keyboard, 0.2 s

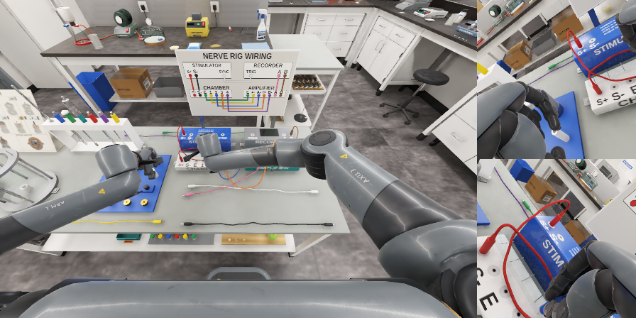R -156 584 502, 1 99 17, -41 -15 90, 0, tips 17 37 123, 24 53 124, 6 54 125, -13 42 57. L -321 522 353, 1 100 -1, 33 -1 -94, 10, tips 17 -28 108, 25 -64 109, 6 -44 75, -13 -40 67. Base. Head 0 52. Camera 663, 0 79 62, 100 0 0

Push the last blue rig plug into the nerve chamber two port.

R> d11 r4 s13 x1 L> x1
